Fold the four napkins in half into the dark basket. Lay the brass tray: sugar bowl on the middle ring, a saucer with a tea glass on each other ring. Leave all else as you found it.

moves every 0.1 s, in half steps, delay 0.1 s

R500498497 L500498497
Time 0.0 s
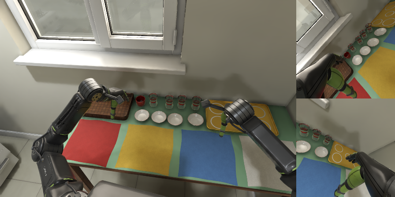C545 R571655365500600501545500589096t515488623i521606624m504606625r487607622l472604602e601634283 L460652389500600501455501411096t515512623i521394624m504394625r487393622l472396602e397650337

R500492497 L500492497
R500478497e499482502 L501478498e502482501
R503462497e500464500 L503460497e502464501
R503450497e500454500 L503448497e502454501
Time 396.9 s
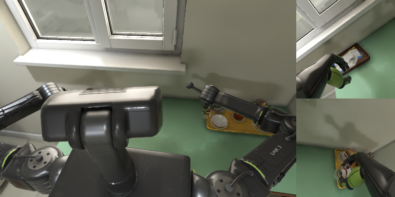C545 R568675403495600505569500573036t515520624i524571625m506571625r490543556l478542551e602617325 L420658398513599500476503403021t515471624i523435626m507435625r490460566l479461560e350614323

R565500490500506500500
R552502492500504500500
R541506493t500511498m501495499
R529510494500502500500
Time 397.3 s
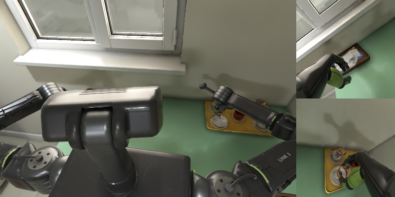C545 R581676401495600505571500570036t515520624i524571625m506571625r490543556l478542551e606617317 L420658398513599500476503403021t515471624i523435626m507435625r490460566l479461560e350614323

R521516494
R514514496
hold
hold
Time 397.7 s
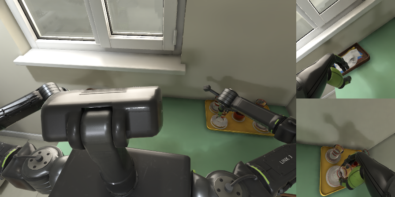C545 R586679401495600505572500570036t515520624i524571625m507571625r490543556l478542551e607618314 L420658398512599500476503403021t515471624i523435626m507435625r490460566l479461560e350614323

hold
hold
hold
R497496500
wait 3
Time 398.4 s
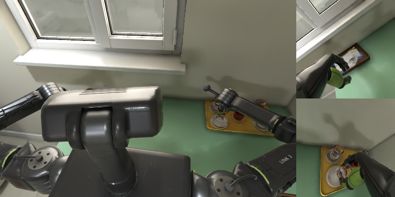C545 R585679401495600505571500570036t515520624i524571625m507571625r490543556l478542551e607618315 L420658398513599500476503403021t515471624i523435626m507435625r490460566l479461560e350614323

R500502497
R500506497
R500512497
R501514498
R501516498
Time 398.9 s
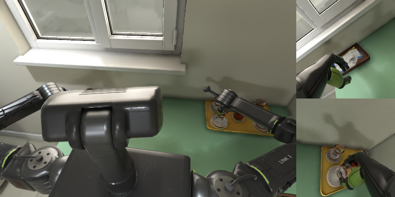C545 R585680401495600505571500570036t515520624i524571625m507571625r490543556l478542551e607619315 L420658398513599500476503403021t515471624i523435626m507435625r490460566l479461560e350614323

R501514498
R500510497
R500506497
R500504497
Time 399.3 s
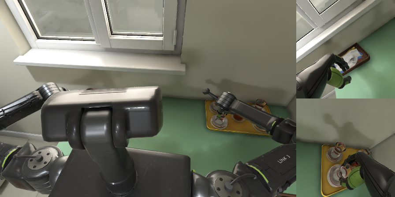C545 R585684401495600505572500570036t515520624i524571625m507571625r490543556l478542551e607620315 L420658398512599500476503403021t515471624i523435626m507435625r490460566l479461560e350614323

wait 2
Rt501505499i499497499m500497499
Rt500499500i500499500m500499500
Rt500498500i500502500m500502500
Rt500496500i500505500m500505500
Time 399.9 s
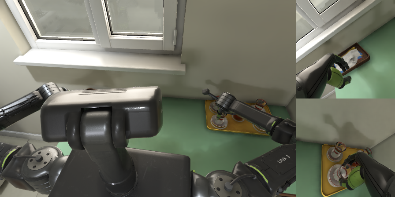C545 R585684401495600505572500570038t515518624i524572625m507571625r490543556l478542551e607620315 L420658398513599500476503403021t515471624i523435626m507435625r490460566l479461560e350614323

Rt500490500i500512500m500514500r500499502l500499501
Rt500489500i500514500m500515500r500499504l500499504
Rl500499503
Ri500505500r500499506l501499505
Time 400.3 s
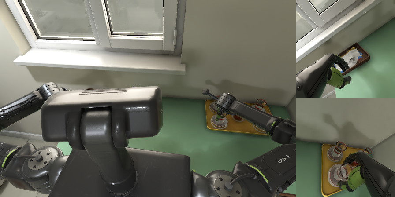C545 R585685401495600505571500570061t515508624i524585625m507585625r490542559l478540553e607620315 L420658398513599500476503403021t515471624i523435626m507435625r490460566l479461560e350614323

Rr500499505l500500503
Rr500499505l500500503
Rr500500502l500500502
Rr500500501
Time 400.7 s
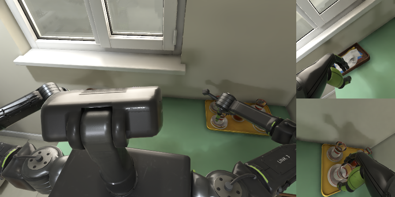C545 R585685401495600505572500570066t515506624i524587625m507587625r490540565l478540558e607620315 L420658398513599500476503403021t515471624i523435626m507435625r490460566l479461560e350614323

Rr500500501
hold
Rl501499501
hold
hold
hold
R501498498
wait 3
R500486497
R500472497
R501462498
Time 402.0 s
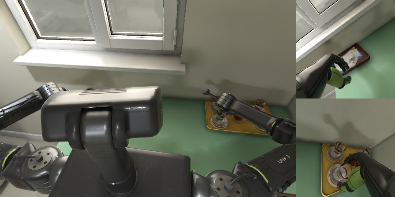C545 R585684401495600505572500570066t515506624i524587625m507587625r490540566l479539559e607620315 L420658398512599500476503403021t515471624i523435626m507435625r490460566l479461560e350614323

R500460497
R500462497
R500468497
hold
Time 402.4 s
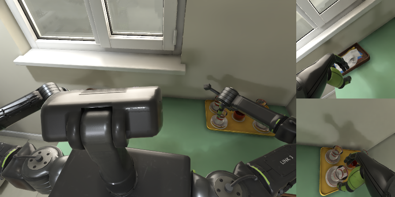C545 R585676400495600505572500570066t515506624i524587625m507587625r490540566l479539559e607617314 L420658398513599500476503403021t515471624i523435626m507435625r490460566l479461560e350614323

R500492500
hold
R500498497
Rt500495500i500505500m500505500 Lt500506500i500494500m500494500
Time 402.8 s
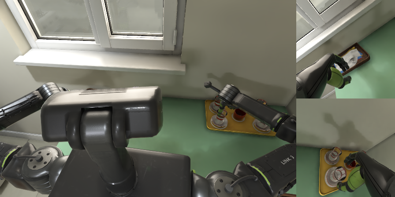C545 R585674401495600505571500570066t515506624i524587625m507587625r490540566l479539559e607617314 L420658398512599500476503403021t515471624i523435626m507435625r490460566l479461560e350614323

R498494493500498500500t500485500i500517500m500517500 Lt500518500i500482500m500482500
R495488488t501485500i500517499m499518500 Lt500529500i500474500m500471500
R493482483500496500500t500488499 Lt500532500i500469500m499471502
R492480479500494500500 Li500478499m500475500
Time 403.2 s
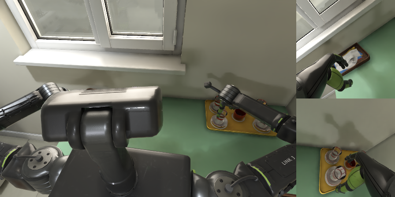C545 R585673399495600505571500571094t515493624i524603625m507602626r490540566l479539559e608616313 L420658398513599500476503403054t515487625i524419626m507418626r490460566l479461560e350614323

R488478474500492500500m500501500 Lt500514498m500486499
R485478471500492500500t500499500i500503499 Li500495498
R485478468500492500500
R485478466500492500500
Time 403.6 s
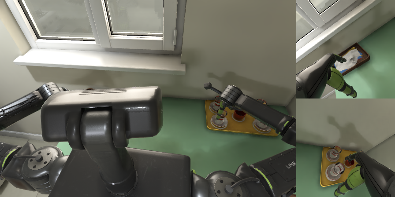C545 R582668394495600505567500574096t515488623i524603625m506606625r490540566l479539559e610615309 L420658398513599500476503403096t515511623i523399626m507394626r490460566l479461560e350614323

R484478464502494501500
R482480463500494503500 Li500496499
R482482460499494502500
R480482459498494499500
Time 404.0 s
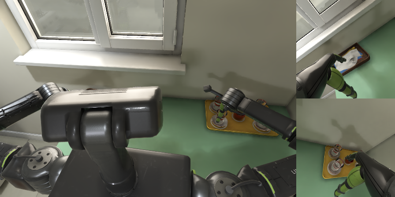C545 R579664387494600505563500578096t515488623i524605624m506606625r490540566l479539559e611614303 L420658398513599500476503403096t515512623i523397625m507394625r490460566l479461560e350614323

R480482459500494500500
R480482459500494500500
R482484460499494502500
R482486460499494502500
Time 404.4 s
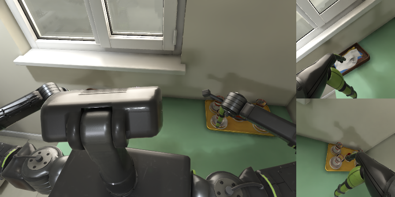C545 R574661378495600505559499580096t515488623i524605624m506606625r490540566l479539559e613613298 L420658398513599500476503403096t515513623i524394624m507394625r490460566l479461560e350614323

R485490463500494500500
R482492466
R485492468500496500500
R487494473499496502500
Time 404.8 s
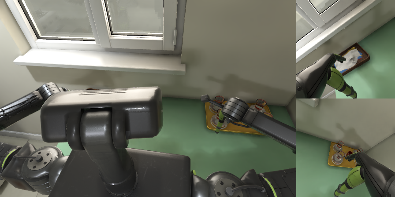C545 R571659370494600504556500583096t515488623i524605624m506606625r490540566l479539559e613613293 L420658398513599500476503403096t515513623i524394624m507394625r490460566l479461560e350614323

R490496478499496502500
R492496482
R496498489
hold
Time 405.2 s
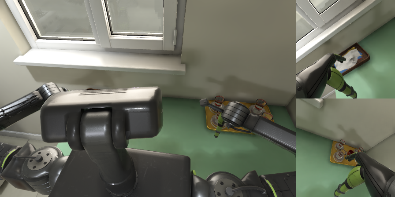C545 R568658365494600504554500584096t515488623i524605624m506606625r490540566l479539559e614613290 L420658398513599500476503403096t515513623i524394624m507394625r490460566l479461560e350614323

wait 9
L500498500
hold
L500500500
hold
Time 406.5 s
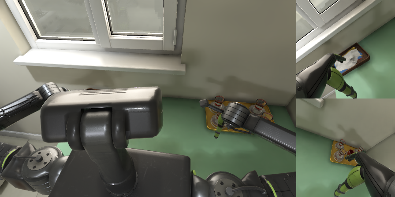C545 R568658365494600504554500584096t515488623i524605624m506606625r490540566l479539559e614613289 L420658398513599500476503403096t515513623i524394624m507394625r490460566l479461560e350614323

hold
hold
hold
hold
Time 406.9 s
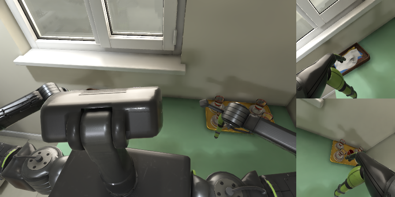C545 R568658365494600504554500584096t515488623i524605624m506606625r490540566l479539559e614613289 L420658398512599500476503403096t515513623i524394624m507394625r490460566l479461560e350614323

hold
hold
hold
hold
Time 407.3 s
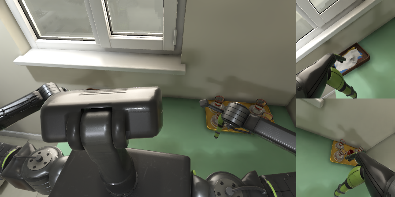C545 R568658365494600504554500584096t515488623i524605624m506606625r490540566l479539559e614613289 L420658398513599500476503403096t515513623i524394624m507394625r490460566l479461560e350614323

done
